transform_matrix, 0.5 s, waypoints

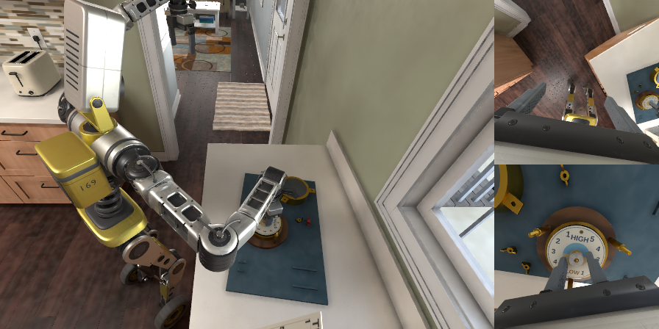R 323 -465 74, 0 0 -100, -51 -86 0, 35. L 487 154 465, 0 0 -100, 0 -100 0, 110. Base. Camera -151 -737 846, 56 45 -69, 67 -74 6
right matrix: 0.862 -0.507 0.000 0.323 -0.507 -0.862 0.000 -0.465 0.000 0.000 -1.000 0.074; gripper: 0.035
left matrix: 1.000 0.001 0.001 0.487 0.001 -1.000 -0.001 0.154 0.001 0.001 -1.000 0.465; gripper: 0.110
base: 0.000 0.000 0.000

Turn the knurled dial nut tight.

right matrix: 0.876 0.483 0.002 0.323 0.483 -0.876 -0.001 -0.465 0.001 0.002 -1.000 0.074
